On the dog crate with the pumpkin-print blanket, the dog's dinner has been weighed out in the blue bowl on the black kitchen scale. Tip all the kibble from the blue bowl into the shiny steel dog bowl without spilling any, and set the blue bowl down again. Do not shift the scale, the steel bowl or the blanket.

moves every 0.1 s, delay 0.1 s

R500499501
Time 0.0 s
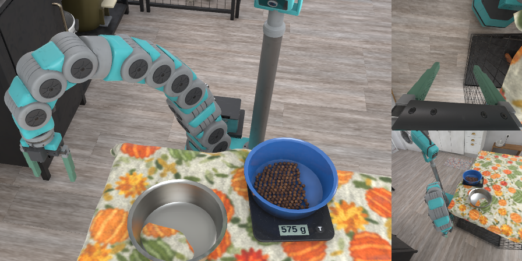C548 R417724411500600500599500484080e465659446

R500497501
R501491500e500492500
R501483500e501483500
R500477501e500478500
R500473501e500478500
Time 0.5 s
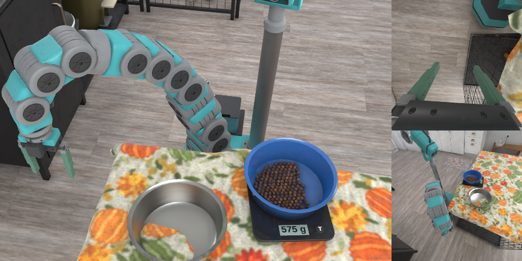C548 R417718411500600500599500484080e465656446

R501474501e500479500
R501478501e500480500
R501480500e500480500
R500480500e500480500
R500480501e500480500
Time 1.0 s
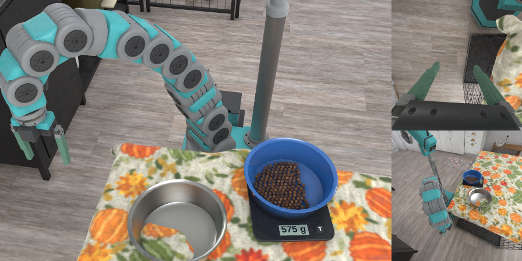C548 R417706411500600500599500484080e464644446

R501481501e501480501
R501485501e501480501
hold
hold
hold
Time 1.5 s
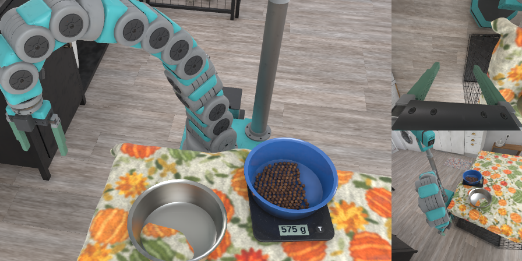C548 R417699411500600500599500484080e465634446

hold
hold
R504495500498498502462
R510491499497496504500
R520486498495493506500
R528483496492490507500
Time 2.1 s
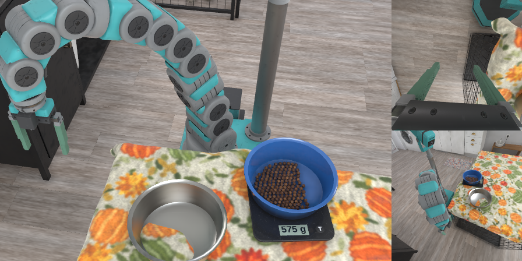C548 R419697411497600498599503487080e468632448

R535479496491488508500
R540481496491486508500
R543483495491485508500
R546485495492485507500
R549487494492485505500
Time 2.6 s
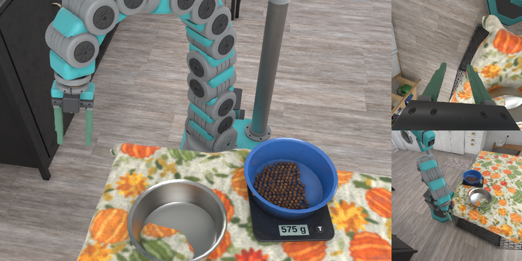C548 R439688408485597480598518510043e493626464

R551488493492484504500
R551490494492484503500
R552492495493484502500e521503535
R553494495493484501500e515504534
R554494495492483500500
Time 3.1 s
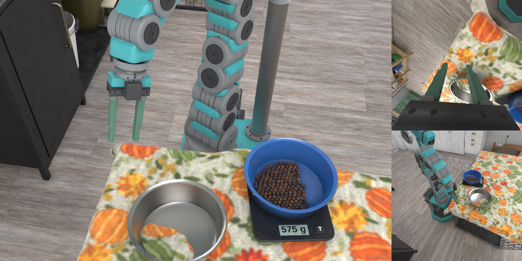C548 R467682405485591461589530534042e511626482

R555496498493483499500
R555496499493483499500
R555496500493483498500
R554499502495483496500
R555499505495482495500
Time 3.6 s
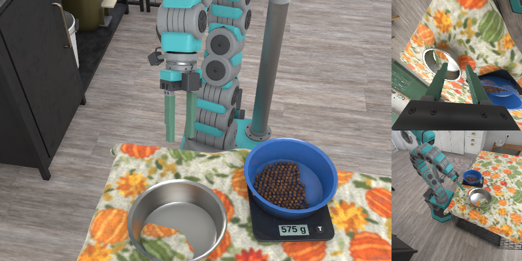C548 R498680404500584446574536556042e517629498

R554499506495482495500e495507519
R553500508495483494500
R553501511496483493500
R552501514497482493500
R550503515497482493500
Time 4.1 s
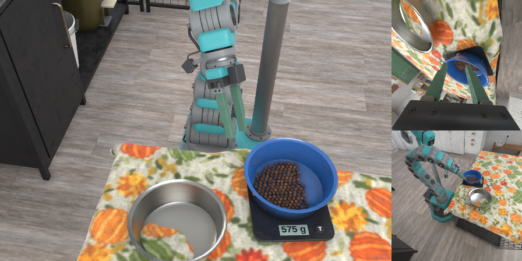C548 R529680408526577442556537574042e514633509

R548505517498483493500
R543506517499485493500
R531505513499488494500e488505499
R519504509500492496500e492504498
R509502504
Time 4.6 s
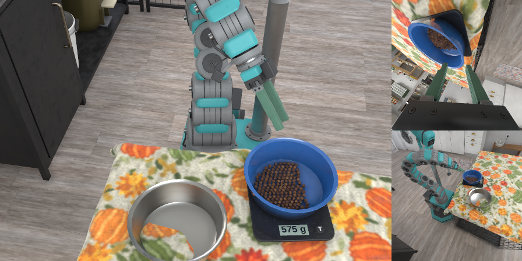C548 R553683417550571450536536586042e506637512

hold
hold
hold
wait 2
R498500498
hold
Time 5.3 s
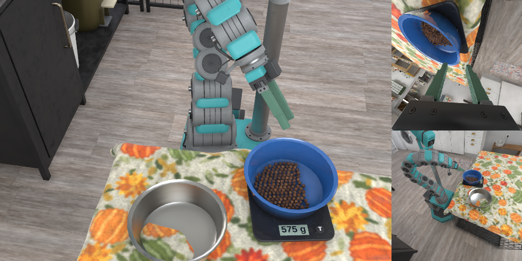C548 R555683418552570452535535587042e505637511

hold
hold
R501504497
R504510494
R508517490500499499500
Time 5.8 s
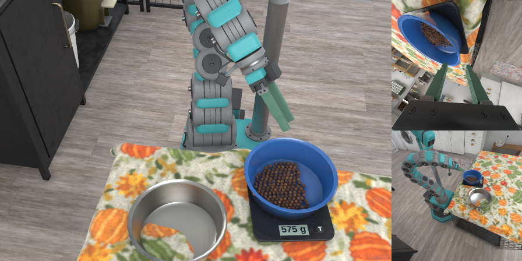C548 R556685417552570452534534587042e505637511

R512522487
R514523486
R515522486
R513519487
R510514489
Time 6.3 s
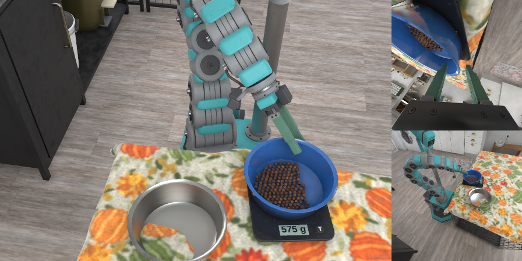C548 R563697411554570452534534588042e505639502

R506509492
R504506496
hold
R500500499
hold
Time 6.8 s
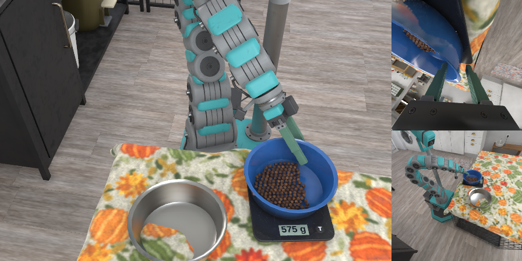C548 R566700408553570452534534588042e507639497

R499500500500500500460
R499500500500500500460
R499500500500500500460
hold
hold
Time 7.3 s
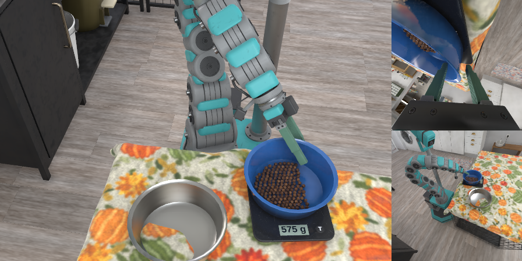C548 R566700408553570452534534588041e507639497

R499500499500500500464
hold
hold
hold
hold
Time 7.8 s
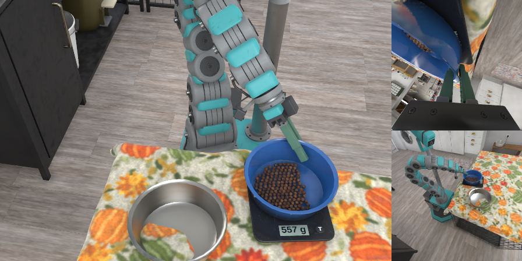C548 R566700408553569451534535587011e507639497

hold
hold
hold
hold
R500499500
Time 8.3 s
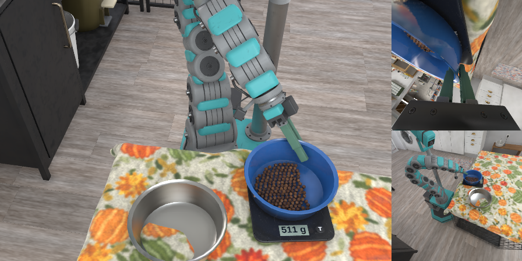C548 R566700408553569451534535587011e507639497

hold
hold
hold
hold
hold
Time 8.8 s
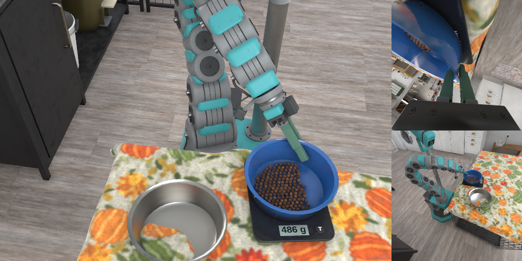C548 R566700408553569451534535587011e507639497

hold
R500496501
R499491501
R499481500502501499500
R498471498502502498500
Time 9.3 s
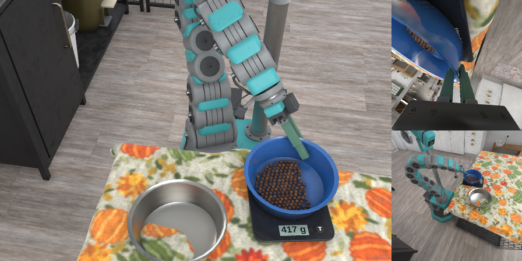C548 R566698408553570452534535588010e507638497

R497463496502505496500e509490505
R495458495503507494500e509490506
R494459493503508491500e504491503
R492467492503509490500e499493500
R491472492504509490500e496495499
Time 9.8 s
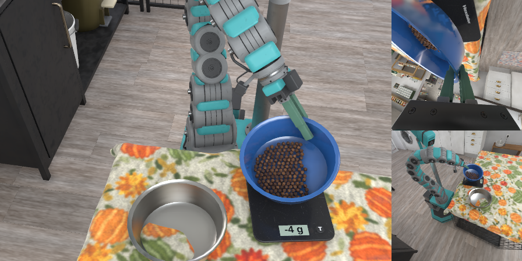C548 R564678406555568452548521585010e511633498

R491475492504507491500e496496497
R493481494502505493500
R495488496501503495500
hold
R498497499499501500500
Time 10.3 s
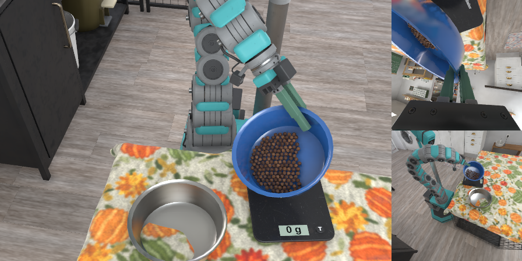C548 R561669403560564451558507581010e509631497

hold
hold
hold
hold
hold
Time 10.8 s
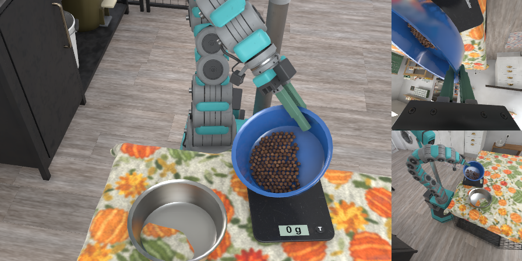C548 R561669403559564451559507581010e509631497

hold
hold
hold
hold
hold
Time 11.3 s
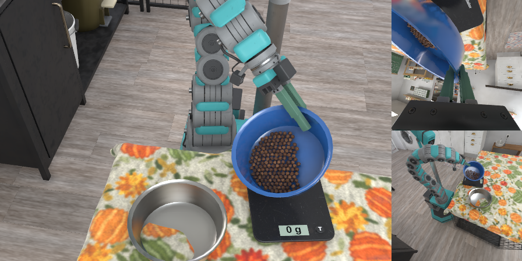C548 R561669403559564451559507581010e509631497

hold
hold
hold
hold
hold
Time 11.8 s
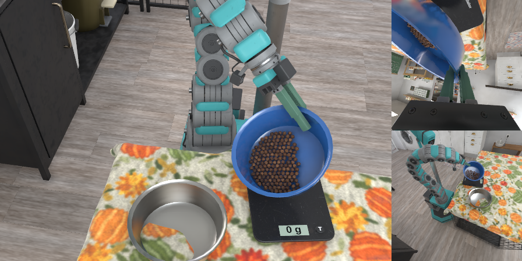C548 R561669403559564451559507581010e509631497

R492496498499500499500
R485492495500500496500
R474486490502501492500
R465481486503501489500
R462480483504501486500
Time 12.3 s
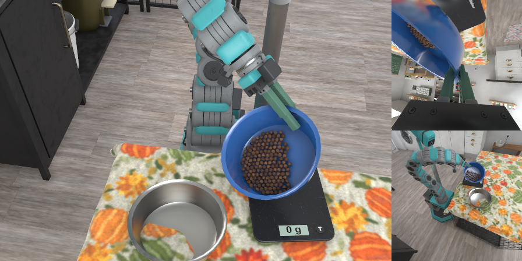C548 R553665400565559453560499580010e502631494

R464481483505501484500
R466483483505502484500
R469484484506502485500
R472486485506501484500
R474487486506501484500
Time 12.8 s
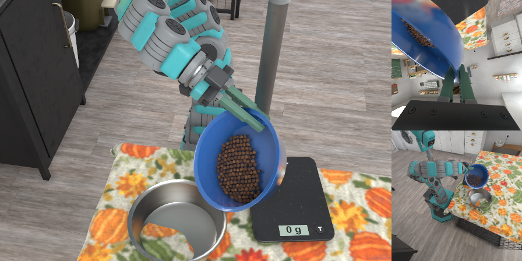C548 R534655391580543458557471577010e480635482

R475489487507501484500
R476490488506501484500
R477491488506501484500
R477493488507500485500
R478494488507500485500
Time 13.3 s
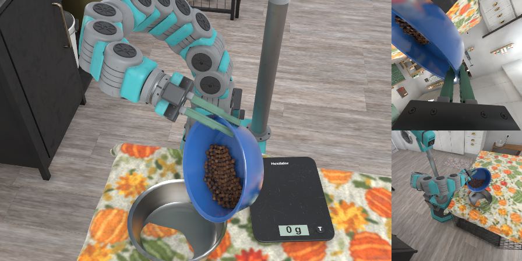C548 R521651384589522461544444570010e465644472

R479495490506500485500
R481496491506500486500
R482497491505501488500
R482497492505501488500
R482497492505500488500
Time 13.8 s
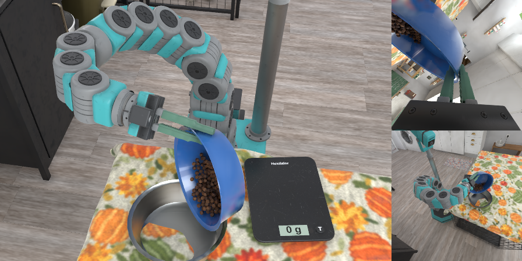C548 R510650378593503463527426561010e454653464

R482499491505500488500
R482500491505501488500e489515492
R483500492505501488500e490514493
R483500492505500487500e489516493
R483501492505500487500e490517492
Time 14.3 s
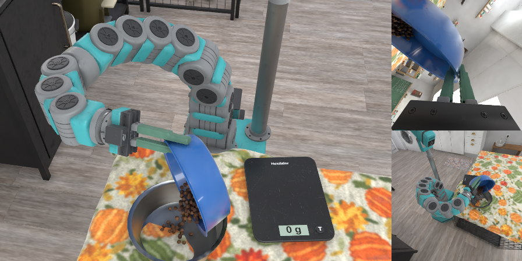C548 R499650373592487462509415552010e448662459

R482502492505500488500e491514493
R482502492505500488500e492511493
R483503491506500487500
R483504492506500487500
R483505492506500487500e493511494
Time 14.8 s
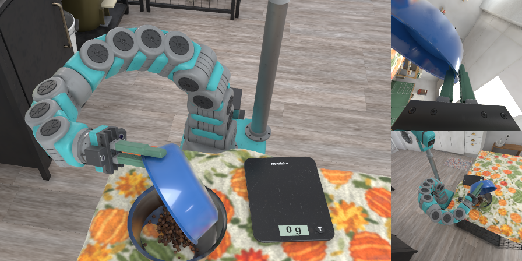C548 R489652368586470460489410543010e443669455

R487504494505500490500
R493503496503500494500
R497499500
R500498501500500498500
hold
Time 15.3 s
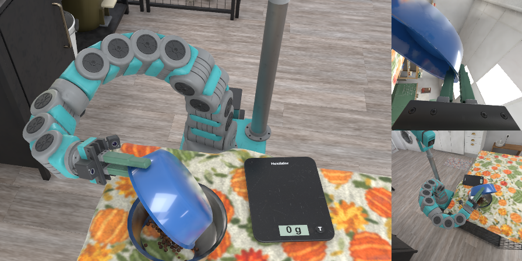C548 R483655365582463457478410537010e440674453

hold
hold
hold
hold
R502497502
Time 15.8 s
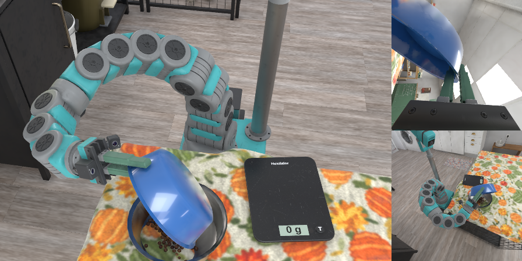C548 R484655365582463457478410537010e440674453

hold
hold
R501498501
hold
hold
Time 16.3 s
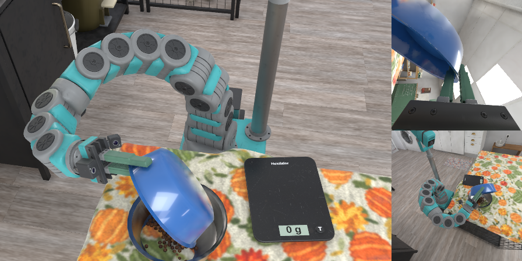C548 R484654365582463457478410537010e440674454

hold
hold
hold
hold
hold
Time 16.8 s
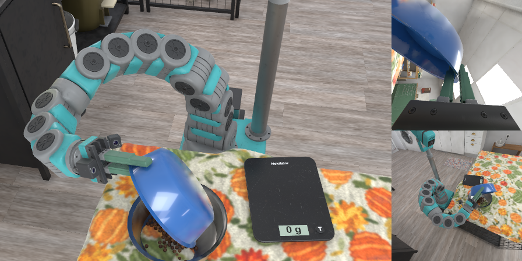C548 R484654365582463457478410537010e440674454

hold
hold
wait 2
R503496503498499500500
R507494505496498502500
R515491508494499507500
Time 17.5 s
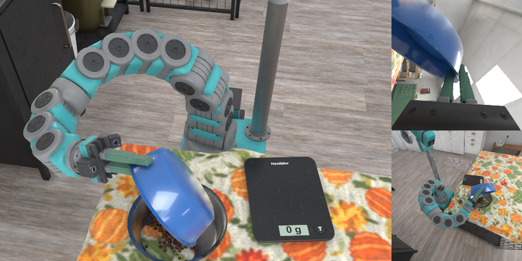C548 R485654366583463459479410538010e440673453

R522488511493499511500
R526486514492499513500
R528488514491499514500
R529490515491499514500
R530491516492499515500
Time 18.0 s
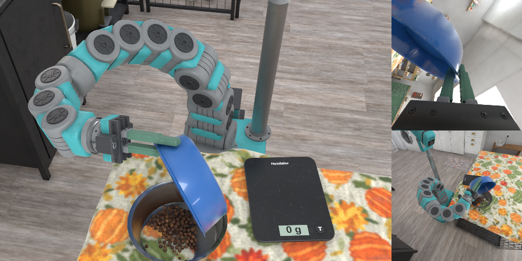C548 R498648372591480465501414551010e446663456

R530492517491499515500
R530495516491499515500
R530497516491498515500
R530498518491498515500
R530500518490498514500
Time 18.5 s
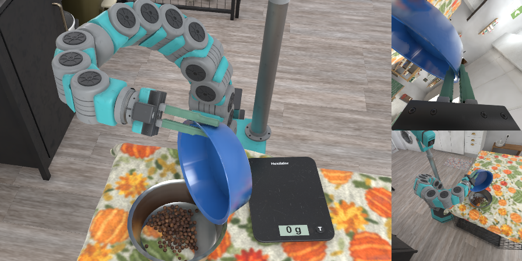C548 R514646381595504468525427564010e457649462

R530502518490498514500
R529503519491498515500
R528505518491498515500
R526507517490498515500e531482518
R525508516490498515500e531484519
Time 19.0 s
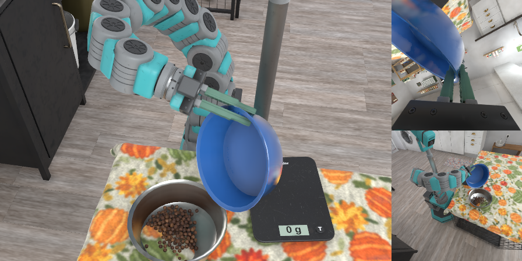C548 R531649391591526469540449576010e470639471

R523511515490499515500e527488519
R521513514490498515500e525490519
R519515514490498515500e525492519
R517517512490498515500e524494518
R516518511489497515500e523496518
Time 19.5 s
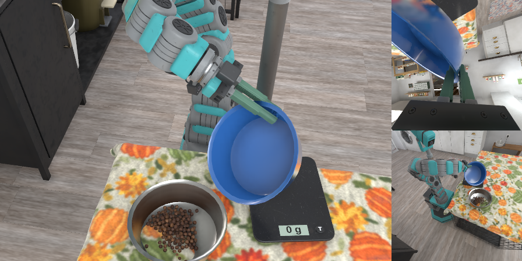C548 R544657398582546465549477584010e486633482

R514519510489498515500e524497519
R513522509489498515500e523499519
R512523508489498515500e522501519
R512524507489498514500e522503519
R513528507489498515500e523504518
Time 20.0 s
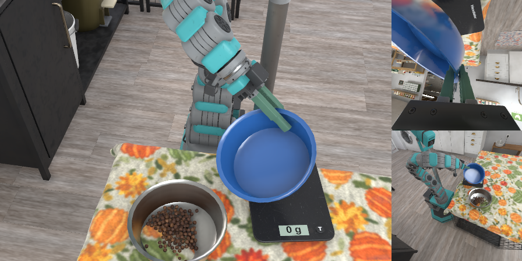C548 R552670403568559458547509588010e499632492

R515529507489497515500e523506520
R518531508489497514500e524508519
R521535508490498512500e524512519
R521537508491499511500e529514517
R515531506494499508500e518512511
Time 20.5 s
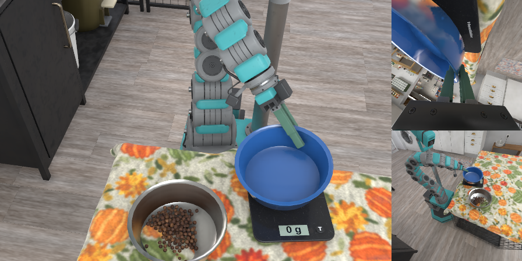C548 R563689407554566448537537585010e512636502

R509526503497500504500e504509503
R505516502498500501500e499506501
R501509501e500504500
R500504501e500502500
Re499500498
